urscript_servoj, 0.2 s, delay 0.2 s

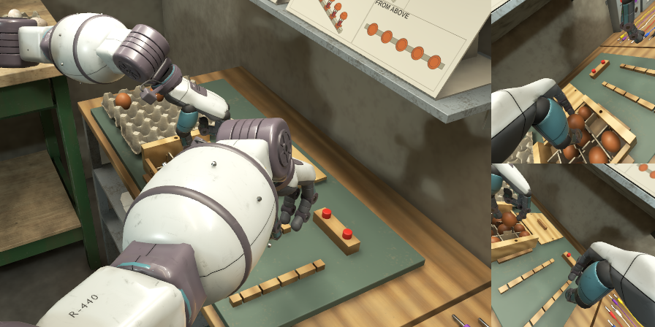R joints 124 75 -99 111 75 -51 24, 718 -383 174, 0 0 -100, 96 29 0, 19, tips 21 38 153, 30 78 155, 6 77 155. L joints 98 25 -71 105 45 -81 52, 744 -87 143, 0 0 -100, -93 37 0, 20, tips 22 -30 153, 22 -86 155, 9 -55 79. Torso joints 418. Base. Camera 258 -919 801, 47 66 -58, 83 -56 2
servoj([2.1726, 1.3078, -1.7340, 1.9348, 1.3147, -0.8952, 0.4236]) # right
rq_move(214) # right
set_thumb([0.021, 0.038, 0.153]) # right
set_index([0.030, 0.078, 0.155]) # right
set_middle([0.006, 0.077, 0.155]) # right
servoj([1.7134, 0.4358, -1.2457, 1.8339, 0.7770, -1.4125, 0.9144]) # left
rq_move(213) # left
set_thumb([0.022, -0.030, 0.153]) # left
set_index([0.022, -0.086, 0.155]) # left
set_middle([0.009, -0.055, 0.079]) # left
set_torso([0.418])
set_base([0.000, 0.000, 0.0000])

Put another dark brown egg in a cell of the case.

servoj([2.1716, 1.3082, -1.7346, 1.9355, 1.3137, -0.8939, 0.4246]) # right
rq_move(213) # right
servoj([1.6928, 0.3852, -1.2681, 1.8202, 0.7407, -1.4061, 0.9376]) # left
rq_move(246) # left
set_thumb([0.022, -0.040, 0.151]) # left
set_index([0.024, -0.075, 0.153]) # left
set_base([0.000, 0.000, 0.0001])
